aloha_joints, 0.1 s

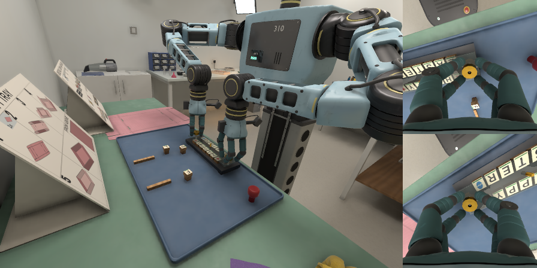R joints 92 36 -119 125 -105 67 -150, 328 -100 60, 0 0 -100, 47 88 0, 15, tips 19 -16 131, 19 15 131, -19 15 131, -19 -15 131. L joints 60 44 -88 126 -119 87 159, 323 105 59, 0 0 -100, 24 97 0, 15, tips 18 16 131, 19 -15 131, -19 -16 131, -19 16 131. Torso joints 726. Base. Camera 671 471 374, -49 -75 -44, -85 52 6
[1.048, 0.759, -1.539, 2.206, -2.072, 1.527, 2.778, 0.13, 0.018, 0.016, 0.131, 0.019, -0.015, 0.131, -0.019, -0.016, 0.131, -0.019, 0.016, 0.131, 1.608, 0.622, -2.078, 2.176, -1.836, 1.161, -2.622, 0.13, 0.019, -0.016, 0.131, 0.019, 0.015, 0.131, -0.019, 0.015, 0.131, -0.019, -0.015, 0.131, 0.726, 0.000, 0.000, 0.000]

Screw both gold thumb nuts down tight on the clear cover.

[1.053, 0.756, -1.541, 2.203, -2.067, 1.527, 2.748, 0.05, 0.018, 0.012, 0.131, 0.019, -0.010, 0.131, -0.019, -0.011, 0.131, -0.019, 0.011, 0.131, 1.604, 0.620, -2.074, 2.172, -1.836, 1.163, -2.592, 0.04, 0.019, -0.011, 0.131, 0.019, 0.010, 0.131, -0.019, 0.010, 0.131, -0.019, -0.010, 0.131, 0.726, 0.000, 0.000, 0.000]
